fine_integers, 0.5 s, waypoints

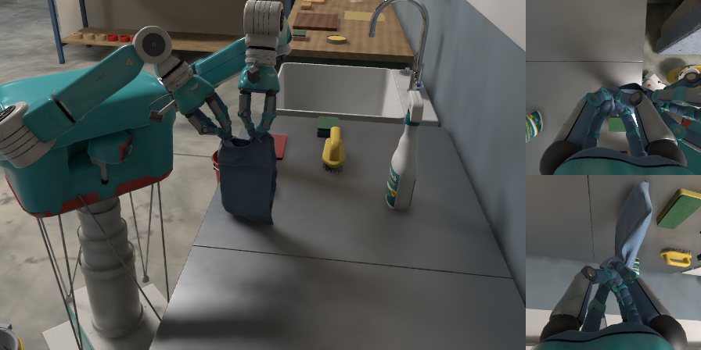R 507 125 231, 41 46 -79, -28 89 37, 0, tips 0 -3 120, 9 0 128, 0 6 124, -4 0 126. L 553 170 239, 24 -25 -94, -2 -97 25, 4, tips 0 7 124, 8 0 125, 0 -10 122, -8 0 122. Camera 1265 -362 653, -68 53 -50, 60 80 2
50667,12523,23127,-2541,25757,6032,0,0,-323,12043,950,0,12831,0,551,12388,-384,0,12571,55264,16990,23927,28634,106,3500,358,0,668,12353,754,0,12496,0,-1030,12229,-768,0,12235

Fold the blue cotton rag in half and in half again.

55201,7849,18349,-2536,25905,5869,0,0,2363,9646,-4375,0,7088,0,-3431,7620,4222,0,7268,59711,12301,19035,28297,104,3867,0,0,-2692,9251,-3431,0,7476,0,2990,8026,3297,0,7841
